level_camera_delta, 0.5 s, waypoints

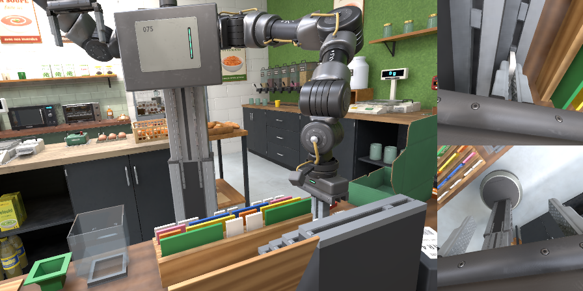R -366 -152 722, 0 100 0, -100 0 2, 110. L 214 328 525, 0 100 0, -36 0 93, 7. Base. Camera 447, -2 23 97, 100 8 0

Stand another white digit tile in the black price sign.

R500500500 L500500500500500500510 B500500500
